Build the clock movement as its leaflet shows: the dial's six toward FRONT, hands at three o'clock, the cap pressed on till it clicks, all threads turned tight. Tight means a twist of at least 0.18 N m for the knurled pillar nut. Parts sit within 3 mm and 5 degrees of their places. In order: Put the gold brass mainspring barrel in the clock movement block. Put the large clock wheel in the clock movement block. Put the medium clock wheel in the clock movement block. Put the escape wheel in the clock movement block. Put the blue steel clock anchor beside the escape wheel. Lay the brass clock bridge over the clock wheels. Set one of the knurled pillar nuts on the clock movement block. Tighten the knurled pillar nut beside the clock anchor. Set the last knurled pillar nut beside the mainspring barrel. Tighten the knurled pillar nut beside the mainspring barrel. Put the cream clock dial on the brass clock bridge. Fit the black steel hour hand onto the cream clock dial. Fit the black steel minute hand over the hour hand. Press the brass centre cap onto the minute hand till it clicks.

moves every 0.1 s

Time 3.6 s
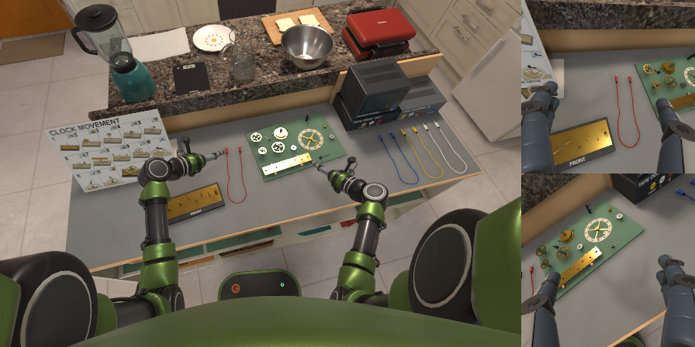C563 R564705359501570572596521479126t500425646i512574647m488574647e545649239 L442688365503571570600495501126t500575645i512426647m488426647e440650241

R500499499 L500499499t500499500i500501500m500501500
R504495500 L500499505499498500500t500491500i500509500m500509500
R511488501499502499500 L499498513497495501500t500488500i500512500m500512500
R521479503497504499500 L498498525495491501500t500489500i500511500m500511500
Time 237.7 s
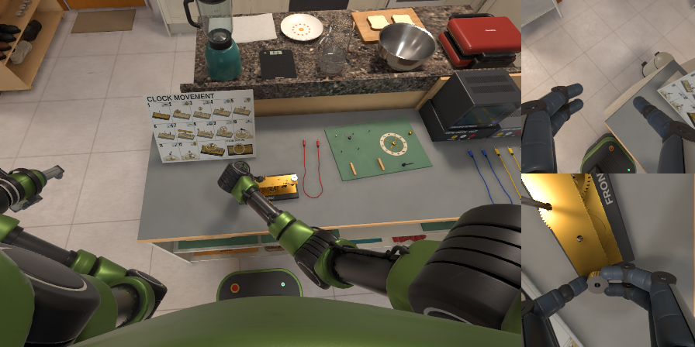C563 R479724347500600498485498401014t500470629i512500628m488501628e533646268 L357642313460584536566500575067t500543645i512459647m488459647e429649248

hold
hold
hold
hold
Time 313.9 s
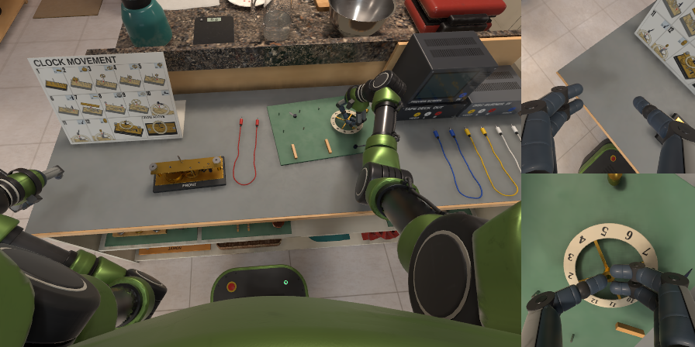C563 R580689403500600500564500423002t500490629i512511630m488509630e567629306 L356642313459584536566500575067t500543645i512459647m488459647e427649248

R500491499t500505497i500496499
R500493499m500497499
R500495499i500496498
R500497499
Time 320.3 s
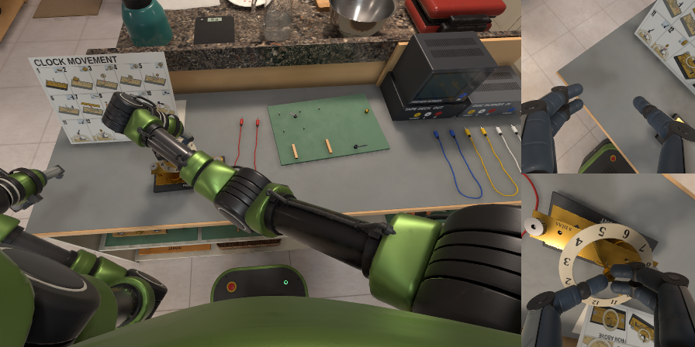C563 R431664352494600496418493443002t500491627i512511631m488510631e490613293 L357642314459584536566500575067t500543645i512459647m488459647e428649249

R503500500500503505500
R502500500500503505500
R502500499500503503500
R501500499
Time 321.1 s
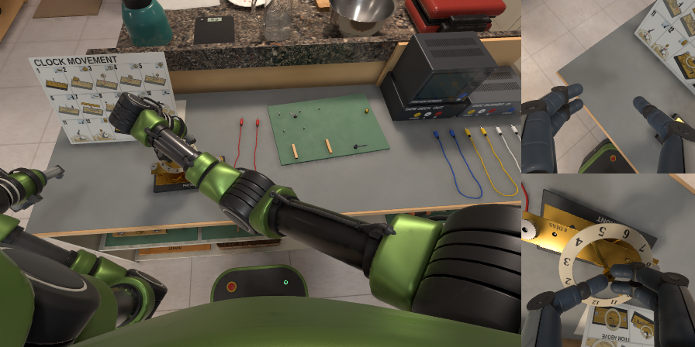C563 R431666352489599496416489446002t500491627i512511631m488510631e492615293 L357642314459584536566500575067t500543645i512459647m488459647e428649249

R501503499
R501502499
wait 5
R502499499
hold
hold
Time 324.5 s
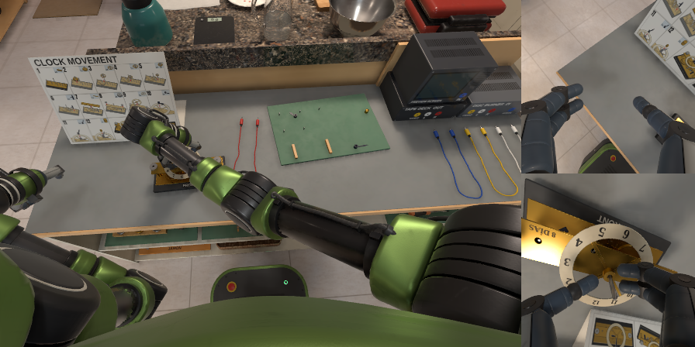C563 R431677352488599496417488446023t500480629i512519631m488520631e493616292 L357642314459584536566500575067t500543645i512459647m488459647e428649249

R501479499
R501468499501500502500
R501462501502502506500
R504466506505507513500
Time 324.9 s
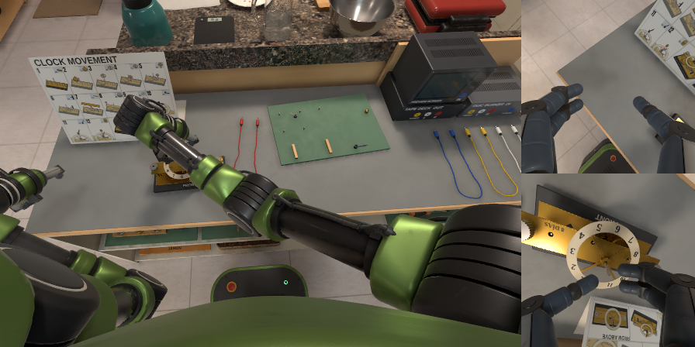C563 R431667352485599498417486447023t500480629i512520631m488520631e494618292 L357642314459584536566500575067t500543645i512459647m488459647e428649249

R508474513506514519500
R514486521505521521500
R517495528503526519500
R521504531500530516500
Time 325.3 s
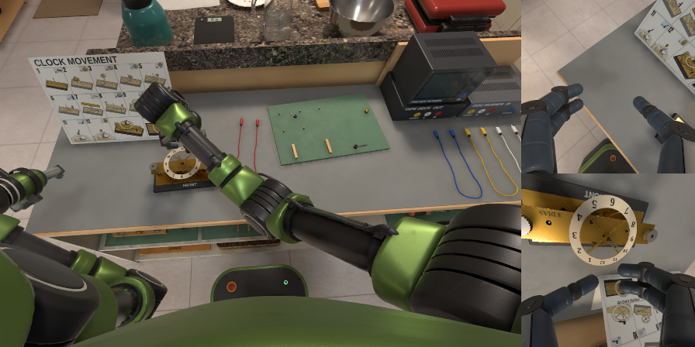C563 R435661361462592512411467469023t500480629i512520631m488520631e502624292 L357642314459584536566500575067t500543645i512459647m488459647e427649249

R523510531499532514500
R525514530497532512500
R527517528496532510500
R529518526495533509500
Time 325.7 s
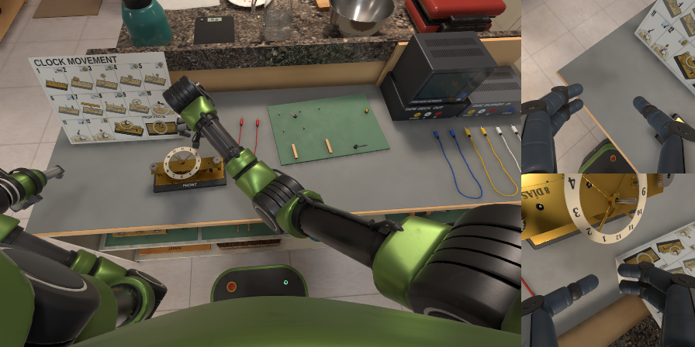C563 R443666372457587525411454506023t500480629i512520631m488520631e508626295 L357642314459584536566500575067t500543645i512459647m488459647e427649249

R530519525495533508500
R530517524495533508500
R531516522494533508500
R531513521494533508500
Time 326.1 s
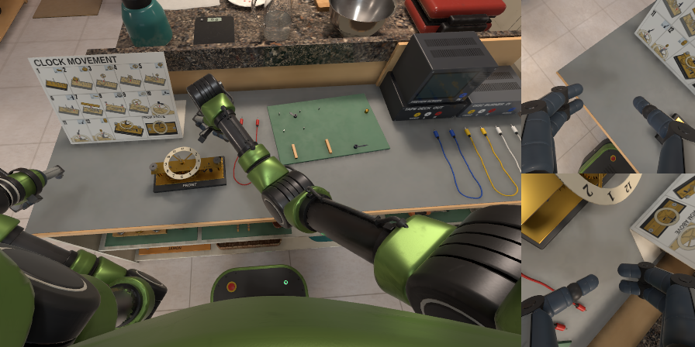C563 R453672380460585535424448539023t500480629i512520631m488520631e513627299 L357642313459584536566500575067t500543645i512459647m488459647e427649249

R532511519494533508500
R532509518494533508500
R532508517494533508500
R533506517494533508500
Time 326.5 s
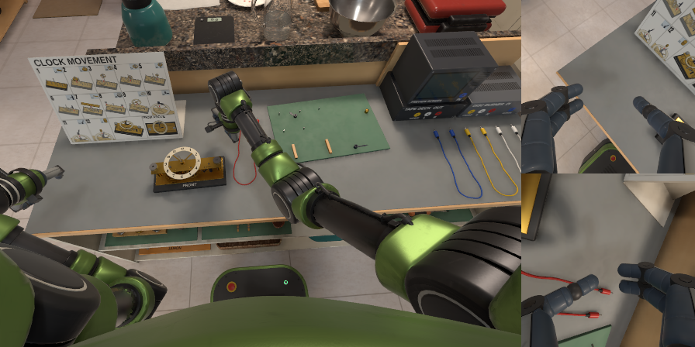C563 R465676388469584544456446572023t500480629i512520631m488520631e518628301 L357642313459584536566500575067t500543645i512459647m488459647e427649249

R533505516494532508500
R534504515494532508500
R535503514494533508500
R536501513494533509500
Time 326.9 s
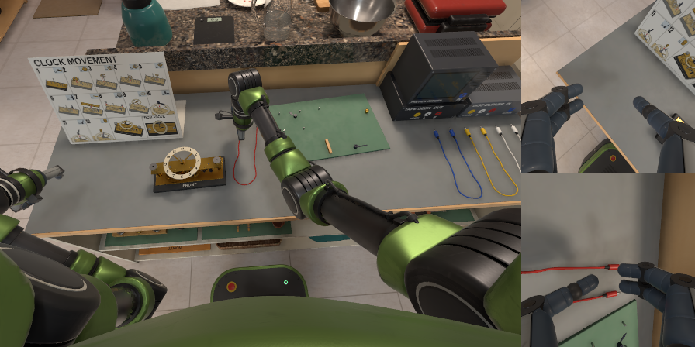C563 R477678393480585548494450586023t500480629i512520631m488520631e524628303 L357642313459584536566500575067t500543645i512459647m488459647e427649249

R536500512494533509500
R537500511495532509500
R537499510495532509500
R537499510495533509500
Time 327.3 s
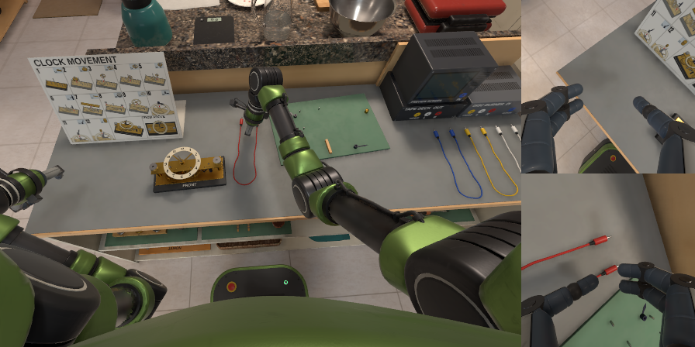C563 R490678397490587549534457584023t500480629i512520631m488520631e530630304 L357642313459584536566500575067t500543645i512459647m488459647e427649249

R537499510494533508500
R537499510494533508500
R536498511493532508500
R536499511493532508500
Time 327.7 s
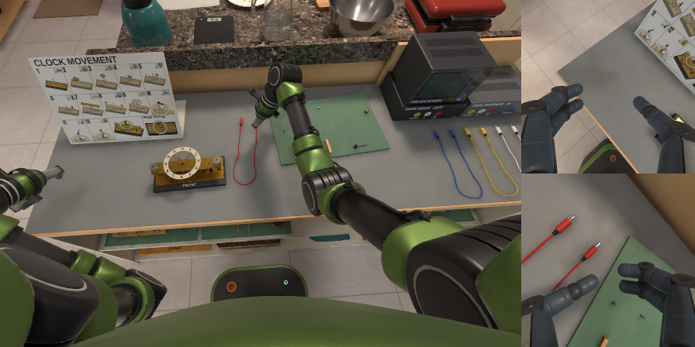C563 R503678401500590543569469565023t500480629i512520631m488520631e536631305 L356642313459584536566500575067t500543645i512459647m488459647e427649249

R536499511493532508500
R535500511492533508500
R533500511492532508500
R532501511491532508500
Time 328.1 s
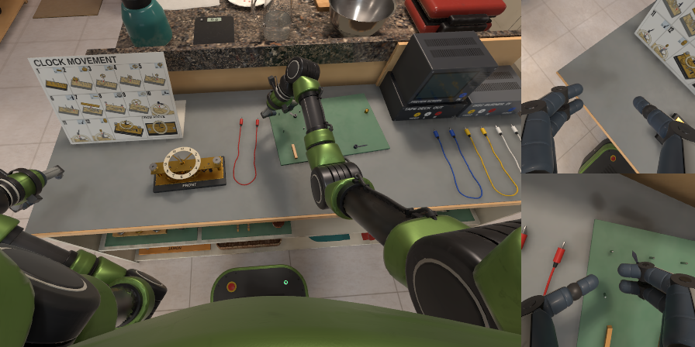C563 R515678405507594532592482535023t500480629i512520631m488520631e540629308 L356642313459584536566500575067t500543645i512459647m488459647e427649249

R531502510491532508500
R530503510490532508500
R528505509489532508500
R525506508489531508500
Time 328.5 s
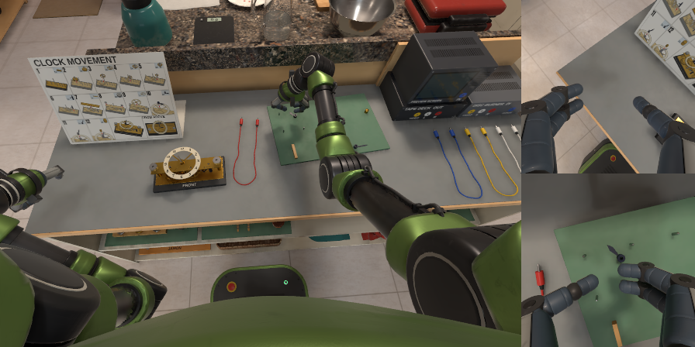C563 R526680409507598516600494498023t500480629i512520631m488520631e545626312 L356642313459584536566500575067t500543645i512459647m488459647e427649248

R521508506490530507500
R515510504491526507500
R510511502492523506500
R505510501494518504500
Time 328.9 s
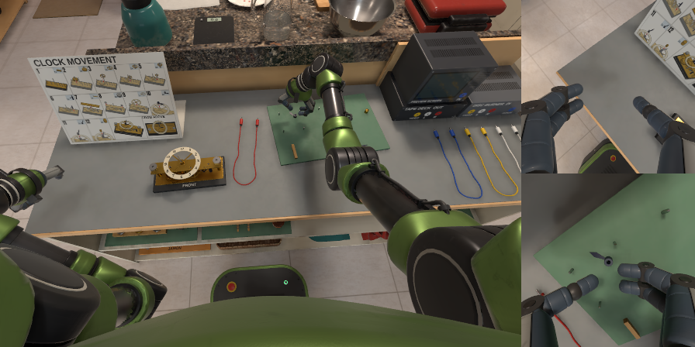C563 R530684410502600503594499467023t500480629i512520631m488520631e548623315 L356642313459584536566500575067t500543645i512459647m488459647e427649248

R502507500496513503500
R501504499498507502500
R501502499499503501500
hold
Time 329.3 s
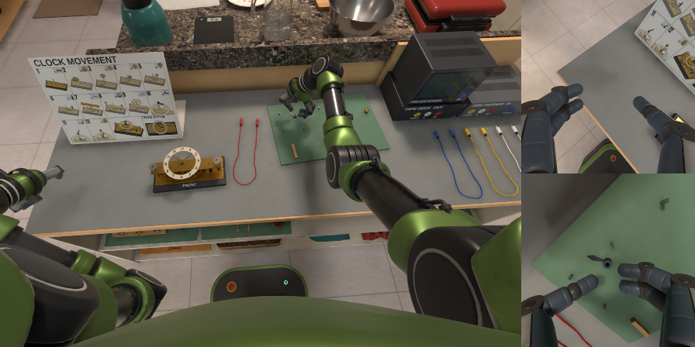C563 R531686410500600500591500458023t500480629i512520631m488520631e549622316 L356642313459584536566500575067t500543645i512459647m488459647e427649248

hold
hold
R500503499i500499500m500499500
R500507498
R500512498
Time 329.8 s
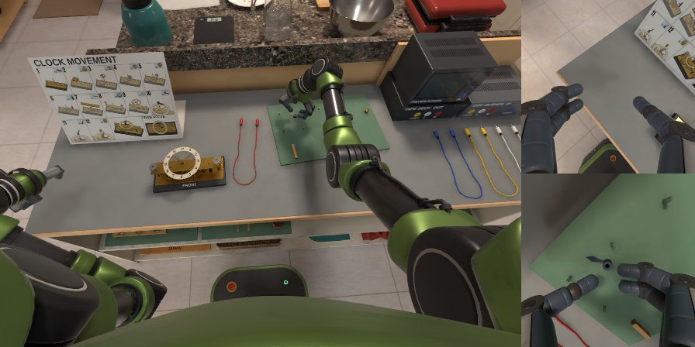C563 R531687410500600500591500458023t500480629i512519631m488520631e549622316 L356642313459584536566500575067t500543645i512459647m488459647e427649248

R501513499
R501512499
R501509499
R500505499
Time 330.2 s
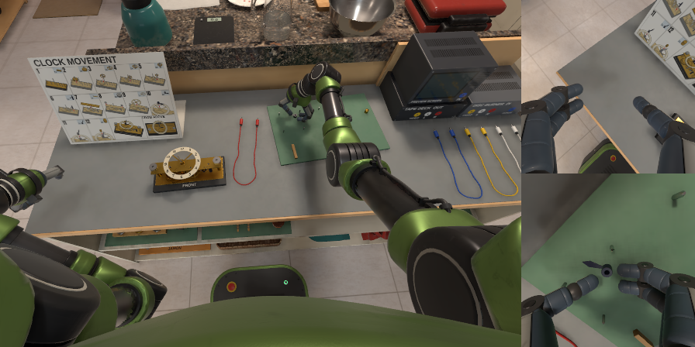C563 R531692410500600500591500458022t500480629i512519631m488519631e549621317 L356642313459584536566500575067t500543645i512459647m488459647e427649248

hold
hold
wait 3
Rt500505501i500495500m500495500
hold
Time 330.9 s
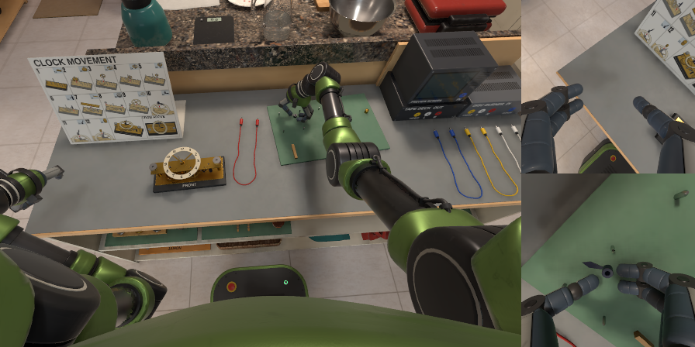C563 R531692410500600500591500458018t500482630i512517631m488517631e548621317 L356642313459584536566500575067t500543645i512459647m488459647e427649248

Rt500505500i500495500m500494500
Rt500506500i500495500m500494500
Rt500506500i500495500m500494500
Rt500505500i500495500m500494500
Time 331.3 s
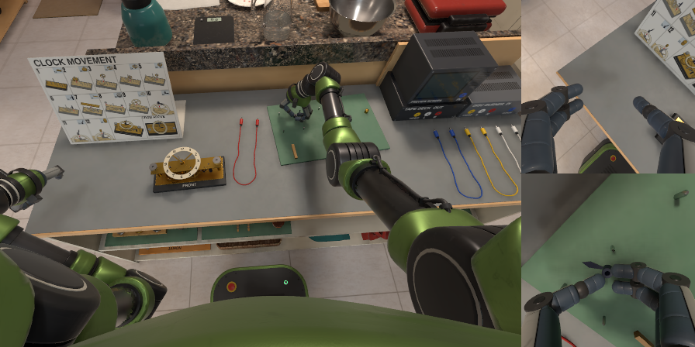C563 R531692410500600500591500458006t500488630i512512631m488511631e548621317 L356642313459584536566500575067t500543645i512459647m488459647e427649248

Ri500499500m500494500
Rt500500499m500494499
Rt500502498i500498498m500499498
R501500499t500504497i500496498m500500498
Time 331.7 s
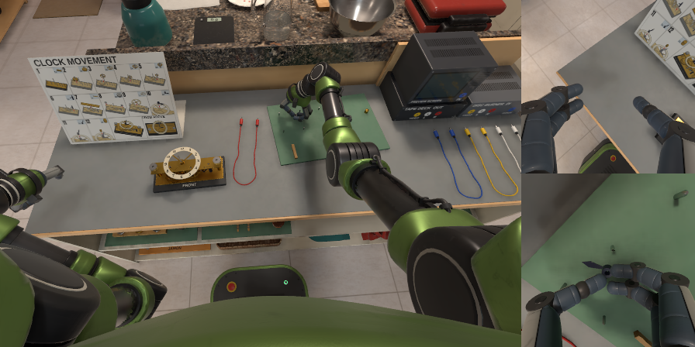C563 R531692410500600500591500458002t500490629i512511631m488506630e548621317 L356642313459584536566500575067t500543645i512459647m488459647e427649248

Rt500504498
R501499499
R501498499i500496498
Rt500504498i500495498m500499500
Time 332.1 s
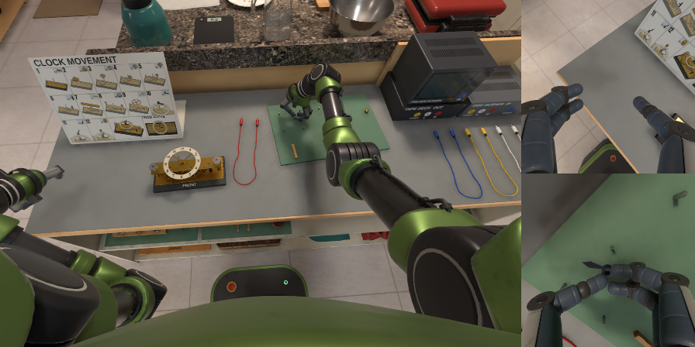C563 R531692410500600500591500458001t500491629i512512631m488506629e549621317 L356642313459584536566500575067t500543645i512459647m488459647e427649248

R500496499
R500495499t500505497i500494497m500498499
R500493499
R501493499
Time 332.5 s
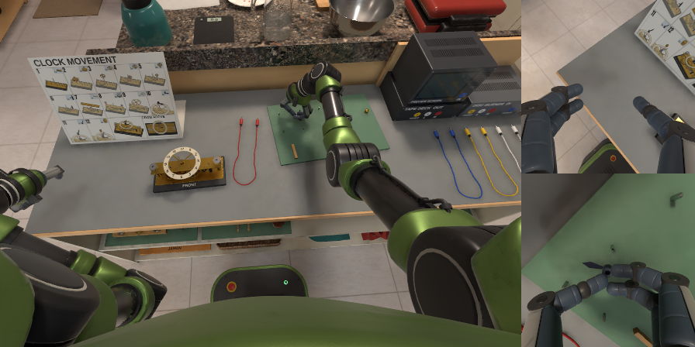C563 R531690410500600500591500458000t500491629i512512631m488505628e548621317 L356642313459584536566500575067t500543645i512459647m488459647e427649248

R501492499t500504498
R501491499
R500490499
R500490499
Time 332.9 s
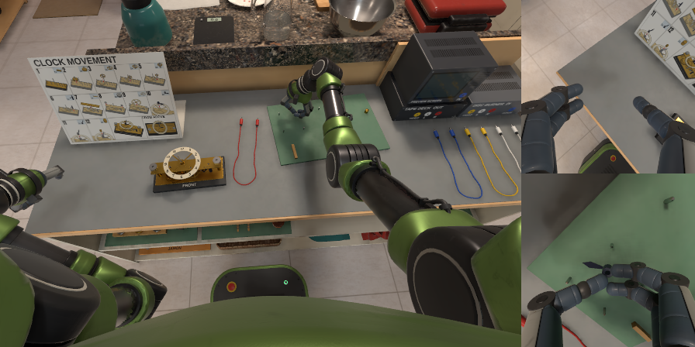C563 R531687410500600500591500458000t500491629i512512631m488504628e549622316 L356642313459584536566500575067t500543645i512459647m488459647e427649248

R500493498
R501494499
hold
hold
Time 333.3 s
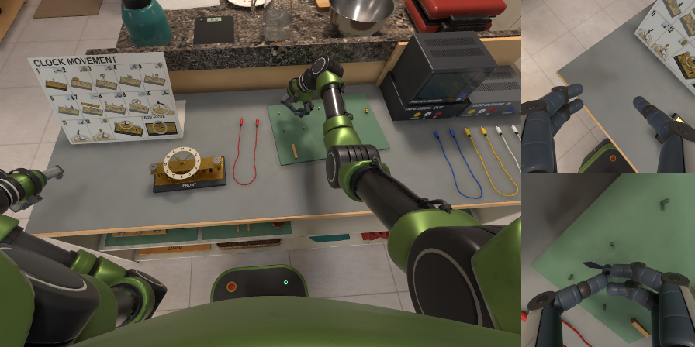C563 R531686410500600500591500458000t500491629i512512631m488504628e549622316 L356642313459584536566500575067t500543645i512459647m488459647e427649248

hold
R500495498502496499500
R499492498504491499500
R497489497507484499500
R494487496509479498500
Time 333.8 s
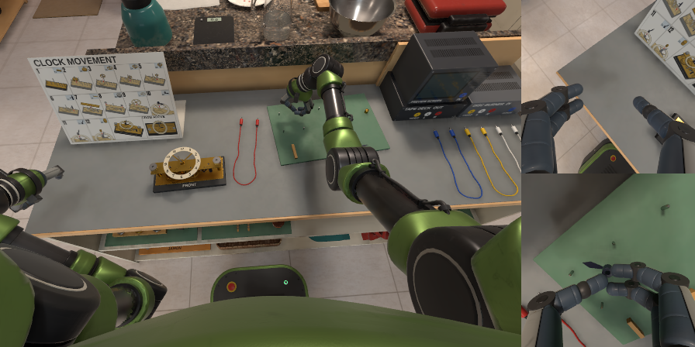C563 R530684410501600503593500465000t500491629i512512631m488504628e548623315 L356642313459584536566500575067t500543645i512459647m488459647e427649248

R487487494512474498500
R481489492513471497500
R475491490514469497500
R472493489513468497500
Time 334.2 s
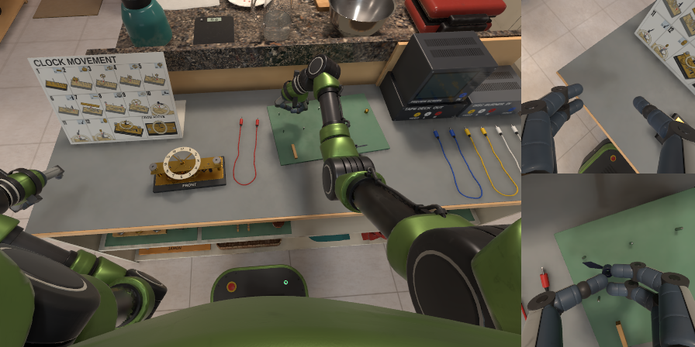C563 R524680408500598520600500501000t500491629i512512631m488504628e546627310 L356642313459584536566500575067t500543645i512459647m488459647e427649248

R469494488513468497500
R467495487512467497500
R465496487512467497500
R464497486511467497500
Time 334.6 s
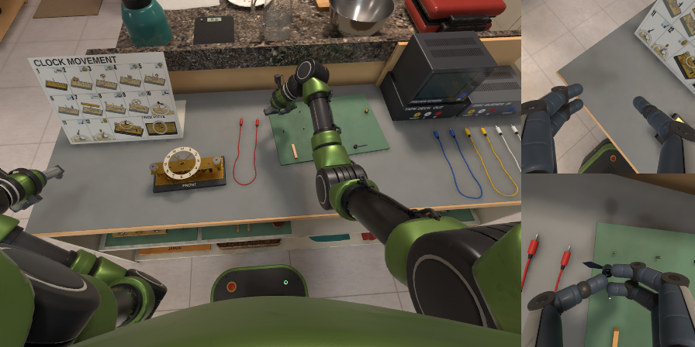C563 R512678404493594534591492540000t500491629i512512631m488504628e543630307 L356642313459584536566500575067t500543645i512459647m488459647e427649248

R463498486510467497500
R463498487510467497500
R462499487509466496500
R462499487509466496500
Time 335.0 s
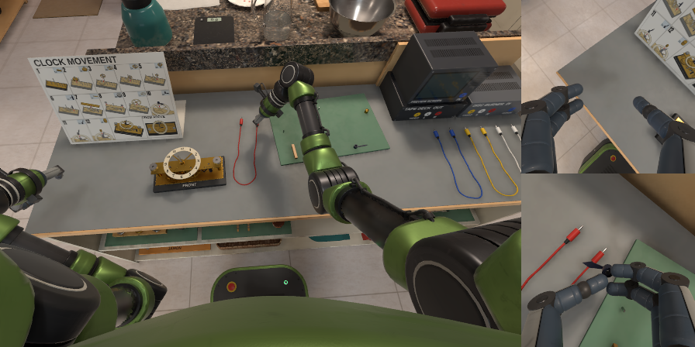C563 R501678401483590541571483568000t500491629i512512631m488504628e538631305 L356642313459584536566500575067t500543645i512459647m488459647e427649249

R462499487508466495500
R461499487508466495500
R461499487507466495500
R461497487507466495500
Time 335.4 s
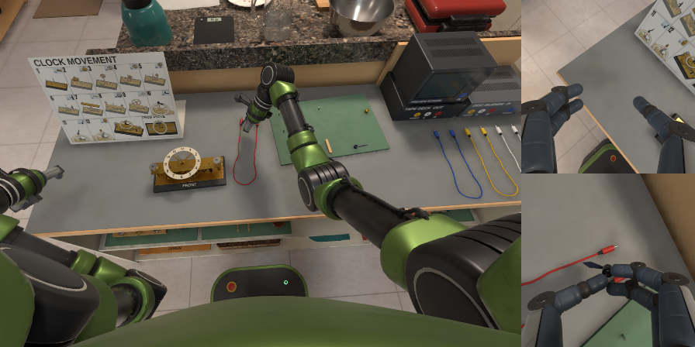C563 R484677396470587539531470590000t500491629i512512631m488504628e532628307 L356642313459584536566500575067t500543645i512459647m488459647e427649249

R462497486507466495500
R462496486507466495500
R463496485507466495500
R463494484507466495500
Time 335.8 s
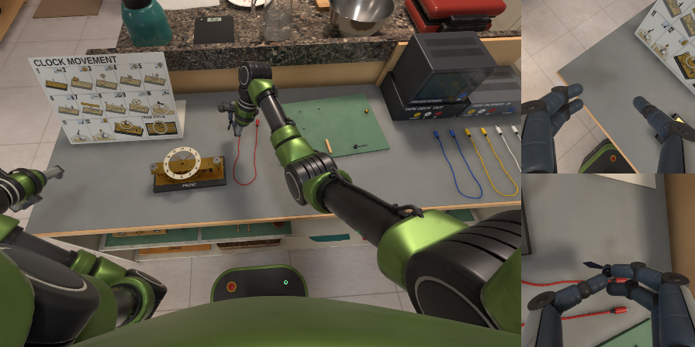C563 R472677392461586533495462592000t500491629i512512631m488504628e524623310 L356642313459584536566500575067t500543645i512459647m488459647e427649248

R464494483507466495500
R464493483506466494500
R465492482506466494500
R466491481505466493500
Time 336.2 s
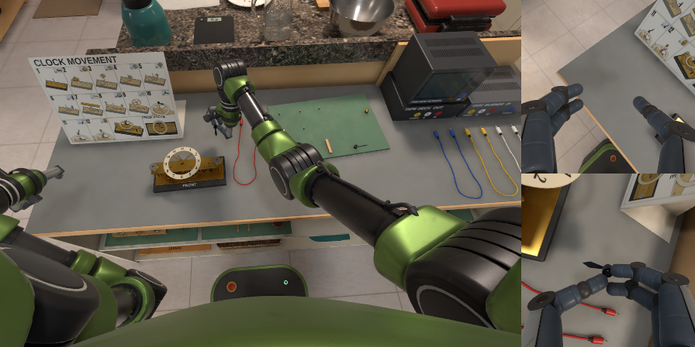C563 R457675386455587520451457575000t500491629i512512631m488504628e515617312 L357642313459584536566500575067t500543645i512459647m488459647e427649248

R468490479505466493500
R469488478505466492500
R471487476504466491500
R472485475503466490500
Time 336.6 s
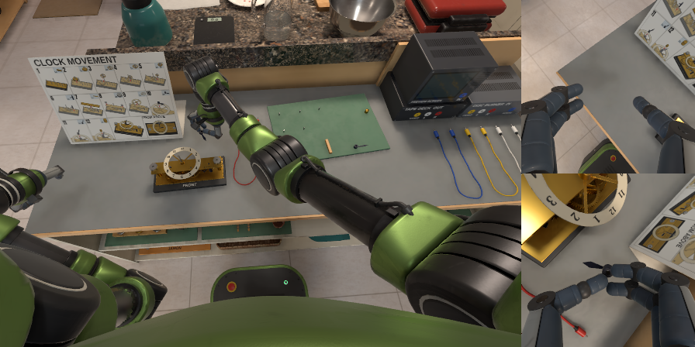C563 R445671378457590507421459545000t500491629i512512631m488504628e505610312 L357642313459584536566500575067t500543645i512459647m488459647e427649248

R474484474503467490500
R475484473503467489500
R478484471503467488500
R480484470503467486500
